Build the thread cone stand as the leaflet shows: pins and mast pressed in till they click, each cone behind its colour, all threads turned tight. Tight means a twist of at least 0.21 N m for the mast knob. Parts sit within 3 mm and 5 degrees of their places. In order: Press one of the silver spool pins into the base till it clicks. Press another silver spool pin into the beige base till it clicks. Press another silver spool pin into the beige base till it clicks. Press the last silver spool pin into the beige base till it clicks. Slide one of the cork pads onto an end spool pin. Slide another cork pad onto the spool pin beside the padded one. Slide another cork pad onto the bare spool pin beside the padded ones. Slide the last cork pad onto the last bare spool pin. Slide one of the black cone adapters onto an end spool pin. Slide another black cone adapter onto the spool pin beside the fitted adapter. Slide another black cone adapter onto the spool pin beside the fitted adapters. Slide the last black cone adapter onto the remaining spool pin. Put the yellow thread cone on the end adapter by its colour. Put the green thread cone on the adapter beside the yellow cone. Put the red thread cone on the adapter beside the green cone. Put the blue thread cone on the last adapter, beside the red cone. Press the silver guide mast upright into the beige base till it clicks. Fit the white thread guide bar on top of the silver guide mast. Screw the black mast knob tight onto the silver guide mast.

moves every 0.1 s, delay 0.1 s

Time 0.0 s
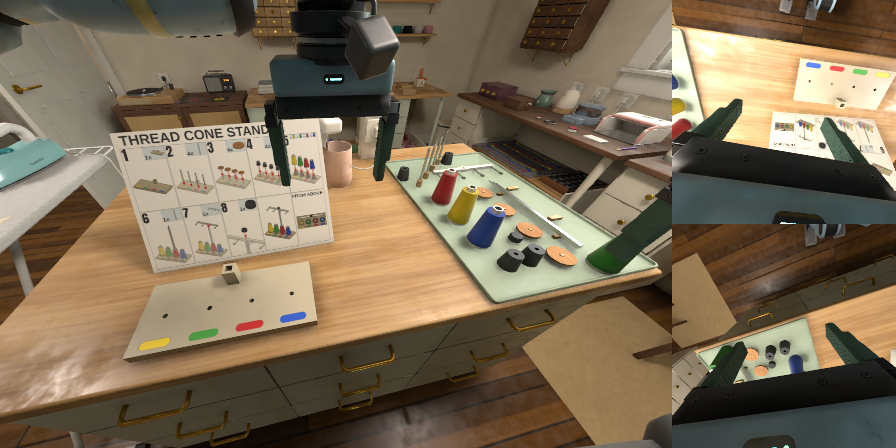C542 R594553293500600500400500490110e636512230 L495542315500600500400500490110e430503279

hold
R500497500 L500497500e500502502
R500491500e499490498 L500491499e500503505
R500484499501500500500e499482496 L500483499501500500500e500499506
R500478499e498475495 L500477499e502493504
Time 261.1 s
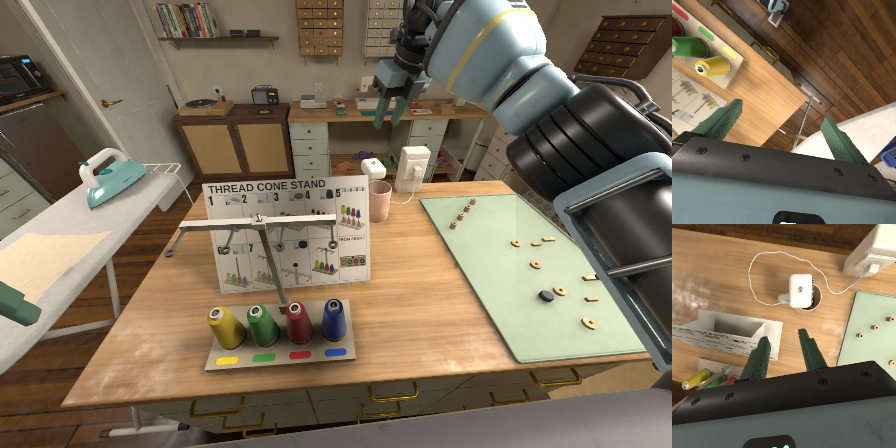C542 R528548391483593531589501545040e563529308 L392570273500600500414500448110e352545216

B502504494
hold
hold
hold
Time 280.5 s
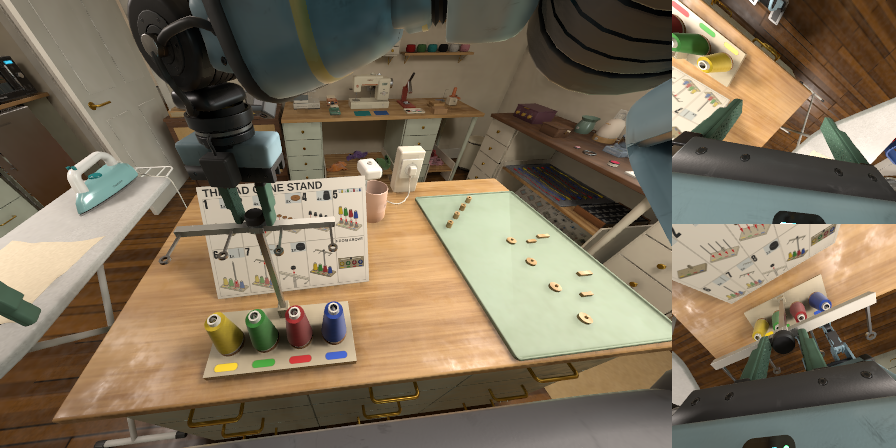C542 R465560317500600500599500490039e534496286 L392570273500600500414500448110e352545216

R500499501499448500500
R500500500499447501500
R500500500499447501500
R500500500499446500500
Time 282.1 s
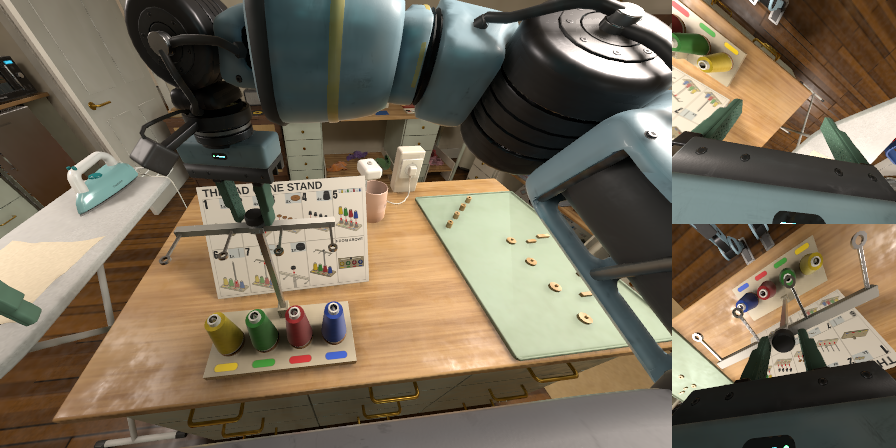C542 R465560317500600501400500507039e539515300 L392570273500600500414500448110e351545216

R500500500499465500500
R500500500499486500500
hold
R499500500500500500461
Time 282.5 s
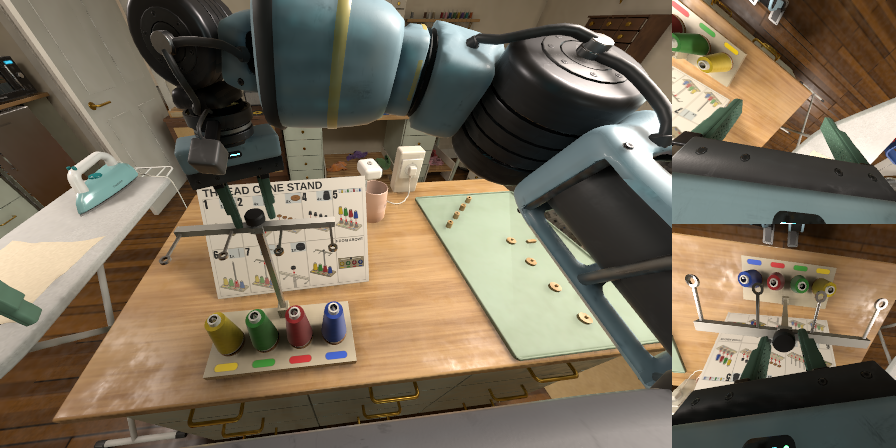C542 R465560317500600500410500457039e539518302 L392570273500600500414500448110e352546216

hold
hold
hold
R500500500500502500500
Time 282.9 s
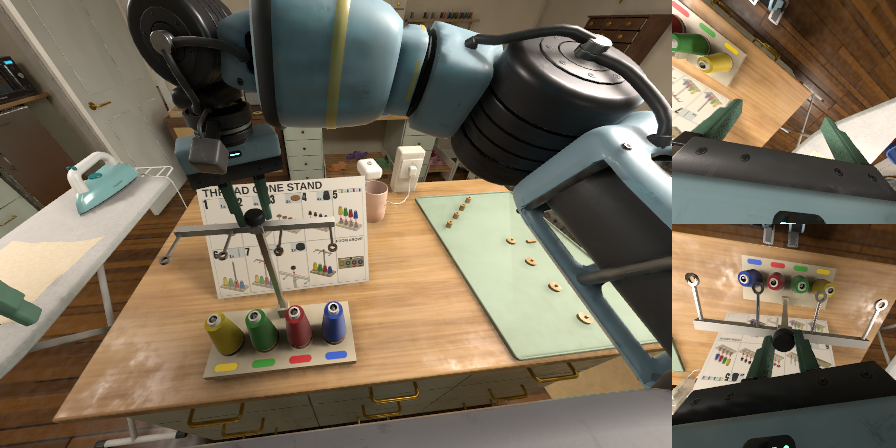C542 R465560317500600500410500457028e539518302 L392570273500600500414500448110e351546216

R500500500501519500500e499494498
R500501500501541500500
R500501500501552500500
R500501500502554499500e499488494
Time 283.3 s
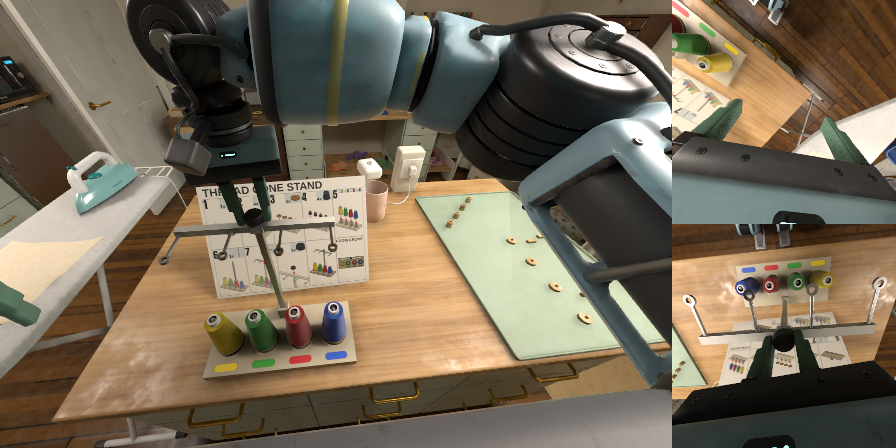C542 R465560317500600500401500486028e539516301 L392570273500600500414500448110e351545216

R500501500502555499500
R500501500502555499500
R499501500501555500500
R499501500501554500500e498488493 Le500501500
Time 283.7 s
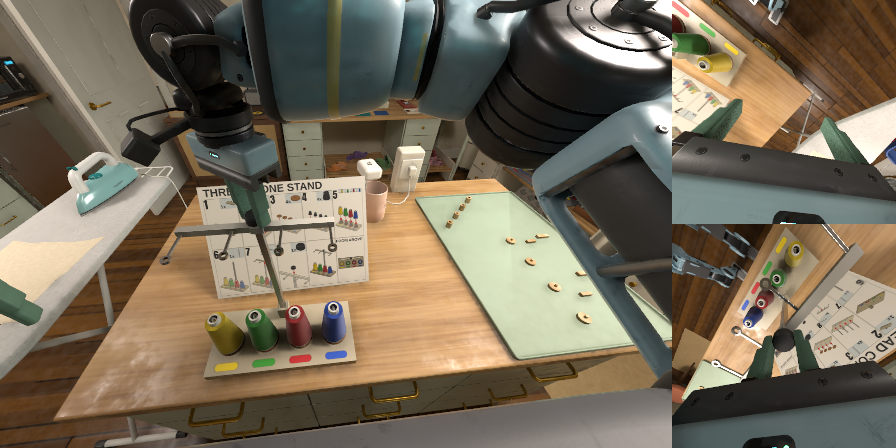C542 R465560317500600500423500564028e539512299 L392570273500600500414500448110e351546216

R499501500501554499500
R499501500502555499500
R499501500502555499500
R499501500502555499500e497487490
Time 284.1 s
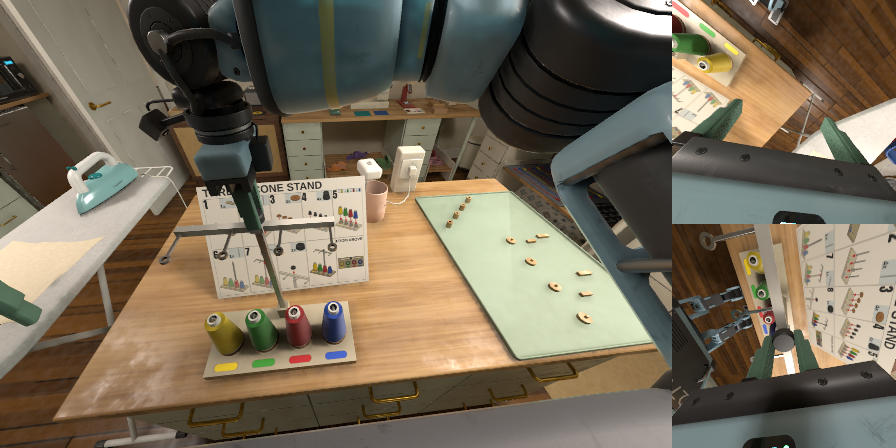C542 R465560317500600499496501600028e539507296 L392570273500600500414500448110e351546216

R499502500503554499500
R500502501503554499500
R500502501502555499500e493486488
R500502501502555498500
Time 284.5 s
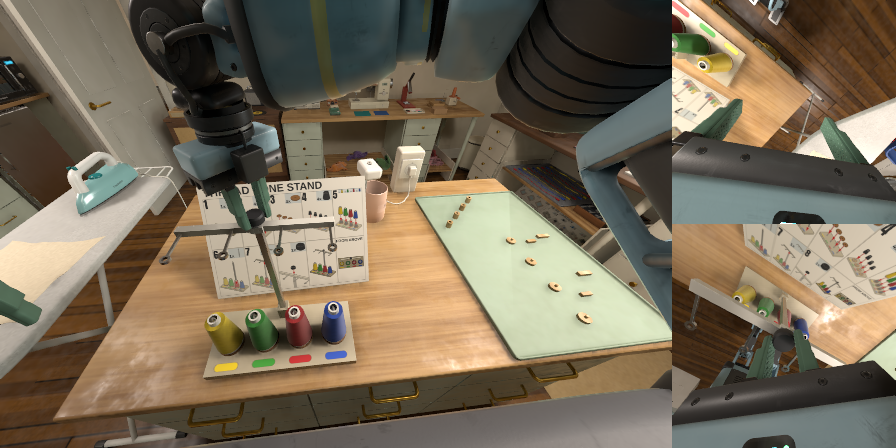C542 R465560317499600499571501570028e538502292 L392570273500600500414500448110e351546216

R500502501502555498500
R501502501502553498500
R501502501502536498500
R501502501501514498500
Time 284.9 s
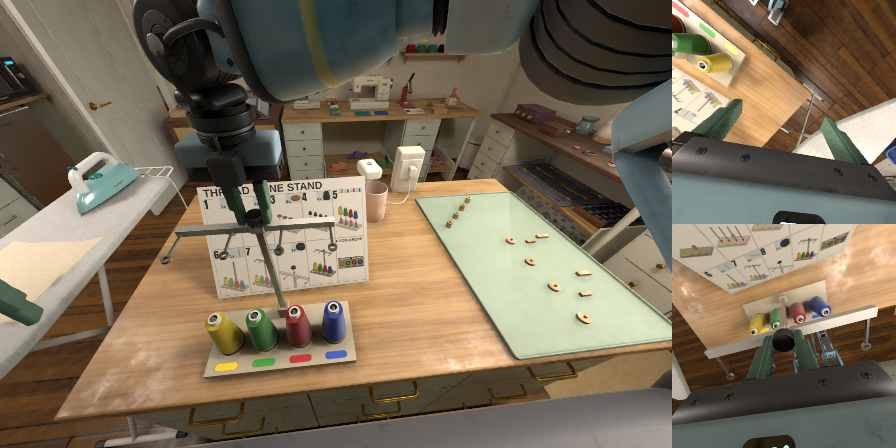C542 R465560317498600499600502495028e535497287 L392570273500600500414500448110e351546216

hold
hold
R501502501500499498511
hold
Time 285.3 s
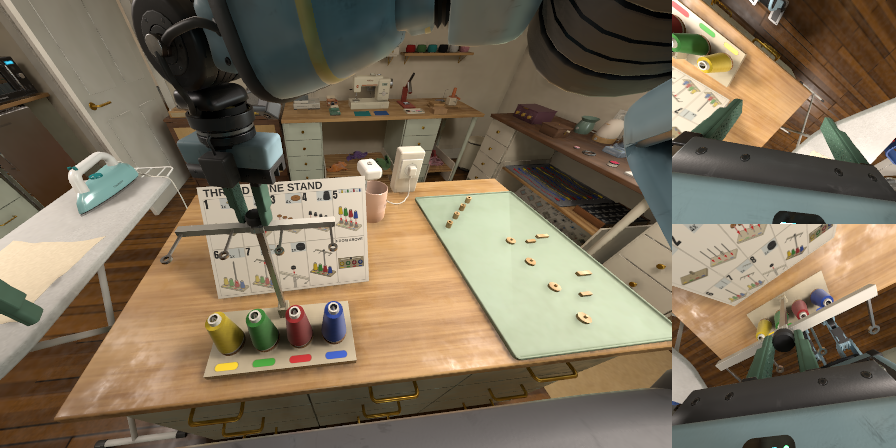C542 R465560317498600500598502482028e535496286 L392570273500600500414500448110e352546216

R500500500
hold
R499499499500491500500e503506506
R500500500500470500500
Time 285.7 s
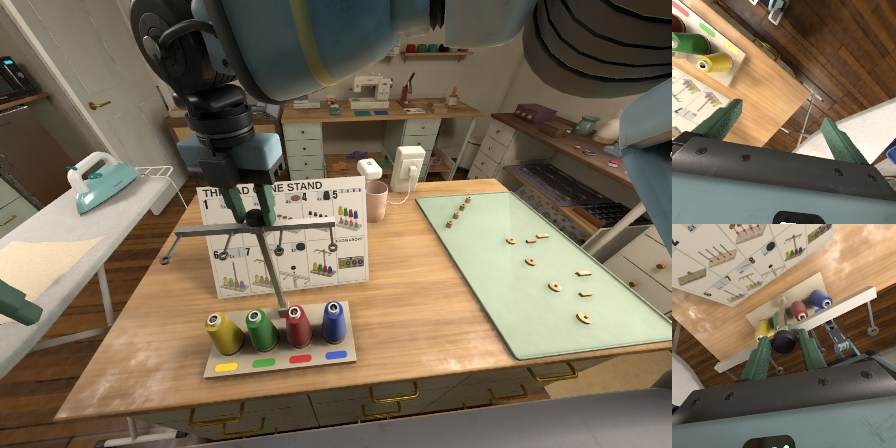C542 R465561317500600500598500483039e534497286 L392570273500600500414500448110e352546216

R500501501499453500500
R500499500499447500500
R500500500499447500500
R500500500499446500500
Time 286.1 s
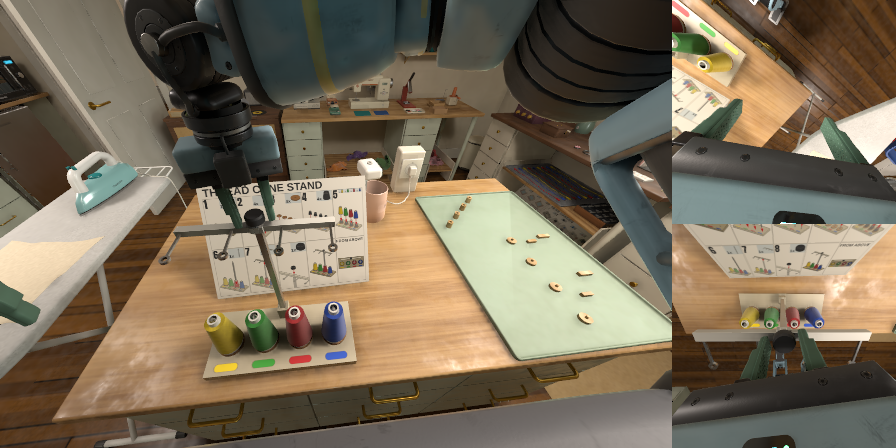C542 R465560317500600500591500542039e537501291 L392569273500600500414500448110e352545215

R500500500498446500500
R500500500498447501500e504510508
R499501500499447501500
R500500500499446500500
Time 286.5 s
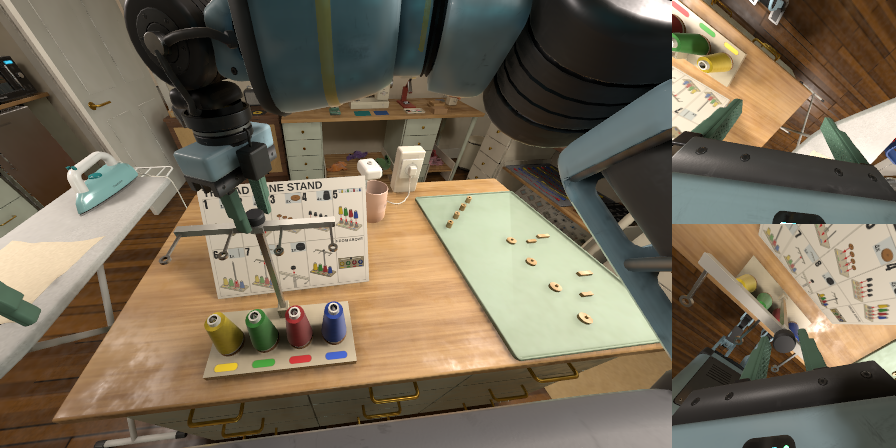C542 R465560317500600500531500595039e539507295 L392570273500600500414500448110e352546216

R500500500499446500500e501508505
R500500500499448500500
R499500500499448500500
R500500500499447500500e499507504
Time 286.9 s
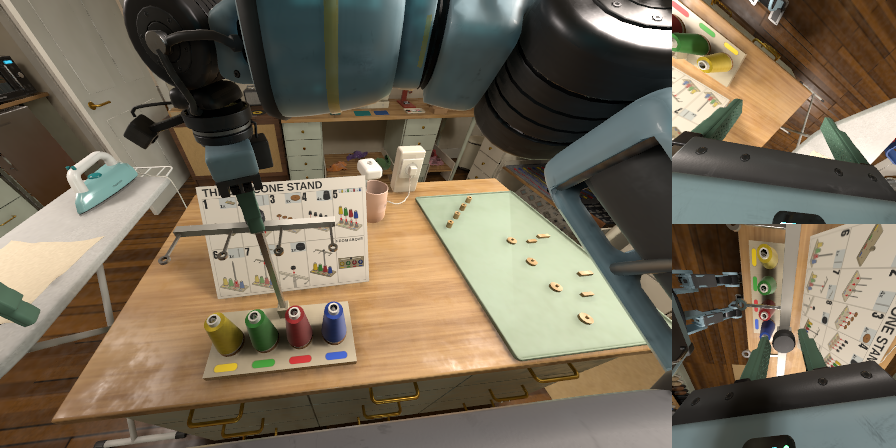C542 R465560316500600500452500588039e539510298 L392569272500600500414500448110e352545215

R500500500499447500500
R500500500499447500500
R500501500499446500500
R500500500499446500500
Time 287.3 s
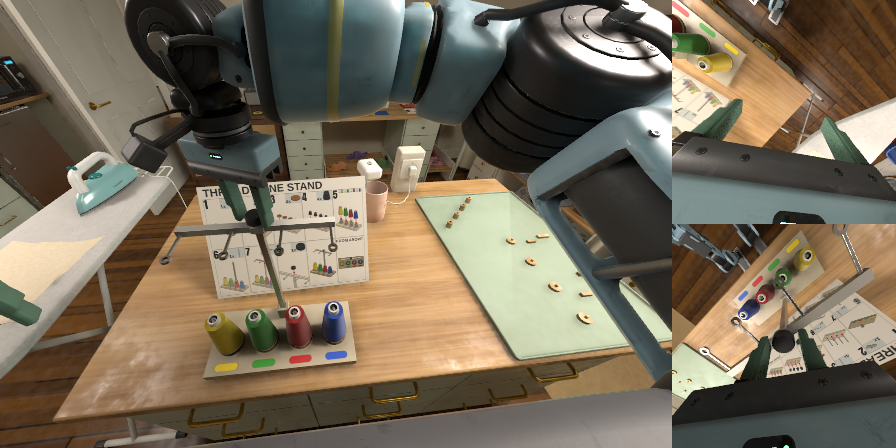C542 R465560317500600500403500526039e539515300 L392570273500600500414500448110e352546216

R500500500499453499500
R500500500499474500500
R500500500500492500500
hold
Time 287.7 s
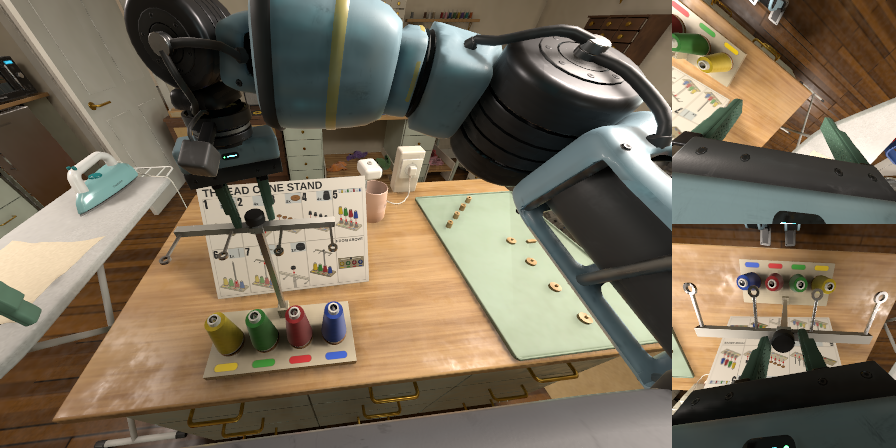C542 R465560317500600500407500463039e539519302 L392570273500600500414500448110e352546216

R500500500500500500461
hold
hold
R499500500
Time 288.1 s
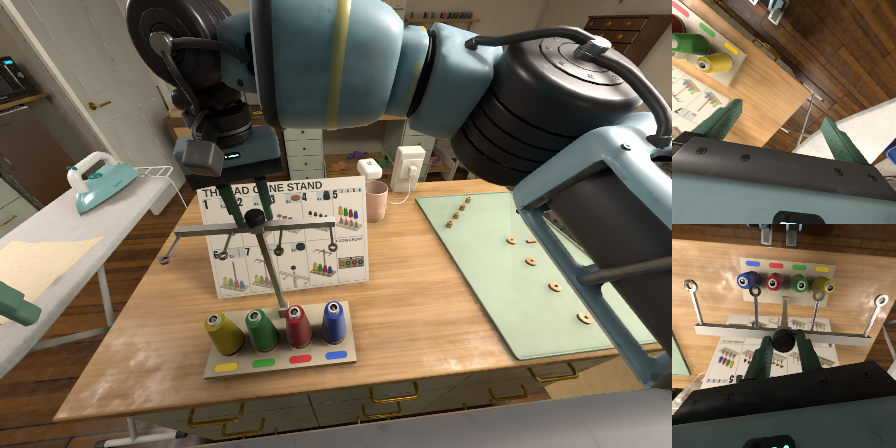C542 R465560317500600500408500462029e539519302 L392570273500600500414500448110e352546216

R499500500500507500500
R499500500500528500500e499493497
R499500500501547500500
R499500500501554500500
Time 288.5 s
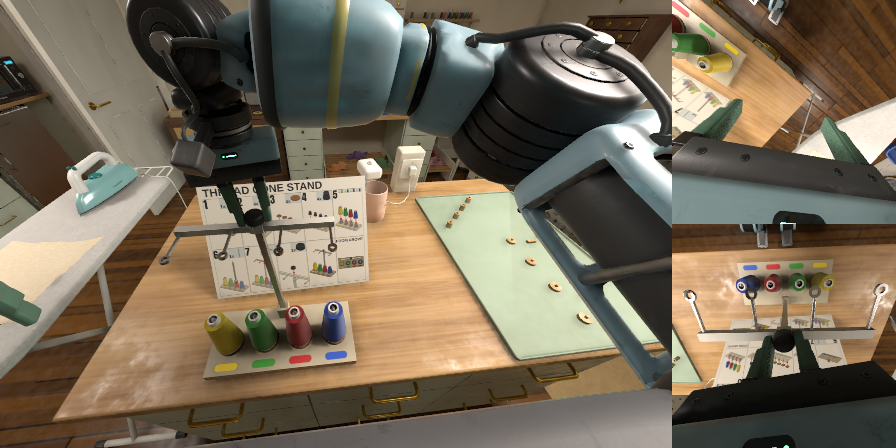C542 R465560317500600500402500480028e539517301 L392570273500600500414500448110e351545216

R499500500501555500500
R499501500502554500500e498487494
R499501500502554499500
R499501500501555500500
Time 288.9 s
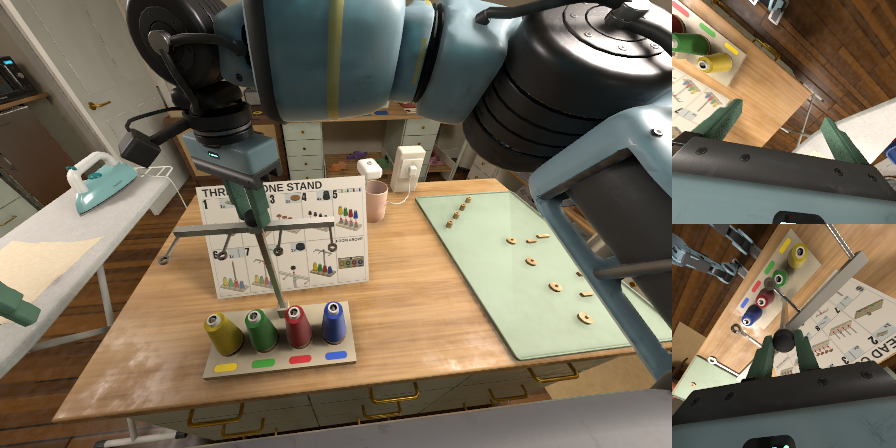C542 R465560317500600500419500558028e539513299 L392569273500600500414500448110e351545216

R499501500501555500500
R499501500502555500500
R500501500502554500500e497485491
R500501500502554499500
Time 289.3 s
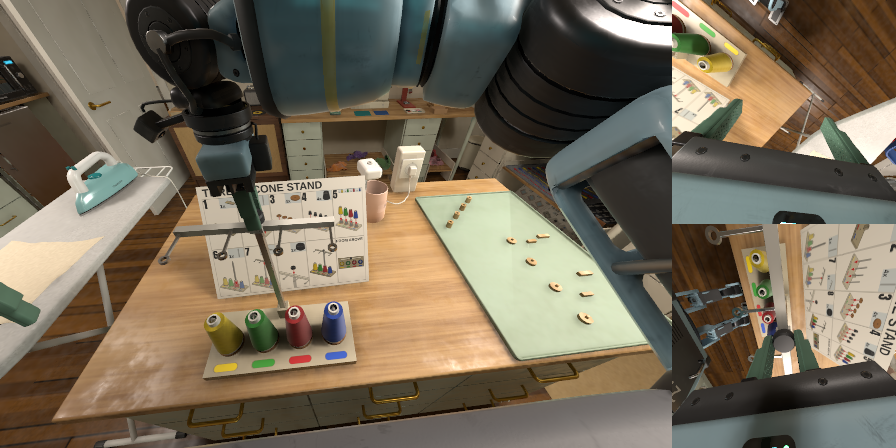C542 R465560317500600499489501599028e539509297 L392569272500600500414500448110e351545216

R500501500502555499500
R500501500502555499500
R500501500502554499500
R500501500502554498500
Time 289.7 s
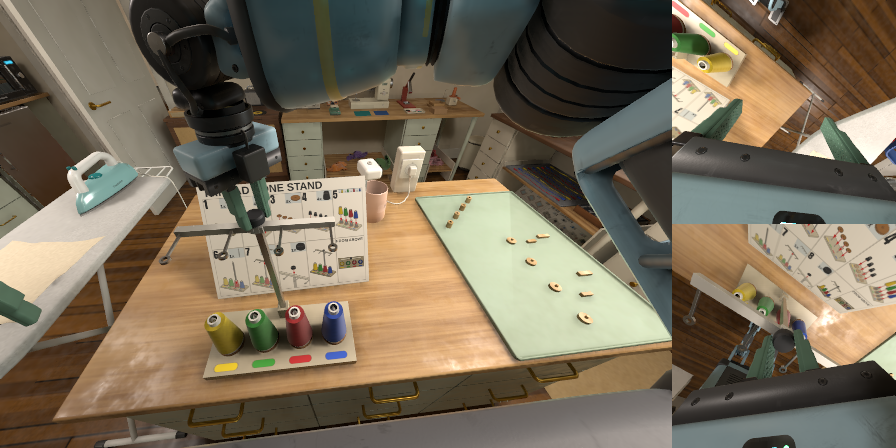C542 R465560317499600499566501575028e538503293 L392570273500600500414500448110e351546216

R500501500502555498500e492486486
R500501500502555498500
R500501500501548498500
R501501500501527498500
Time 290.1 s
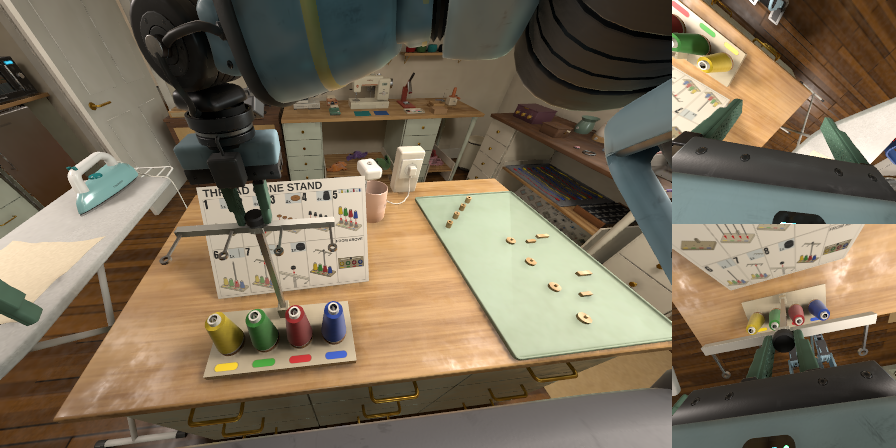C542 R465561317499600500600501501028e536498288 L392570273500600500414500448110e351546216

hold
R500501500500501499500
hold
hold
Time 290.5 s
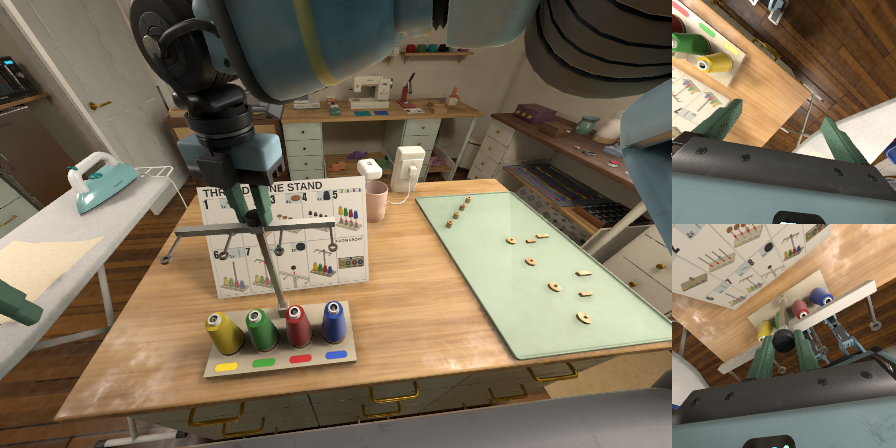C542 R465561317499600501597501477028e535497287 L392570273500600500414500448110e352546216

R500501500500499499511
hold
hold
hold
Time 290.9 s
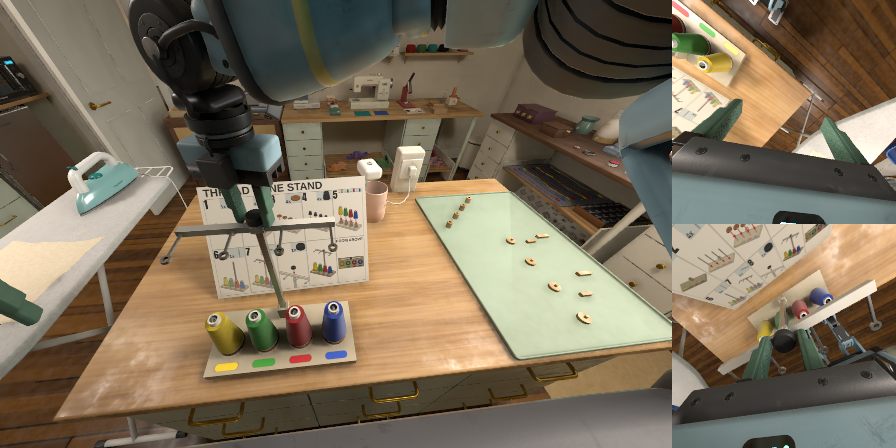C542 R465561317500600501597500477039e535497286 L392570273500600500414500448110e352546216

R500500500499493500500
R500500500499473500500
R500500500499454500500
R500500500499447500500e505510510
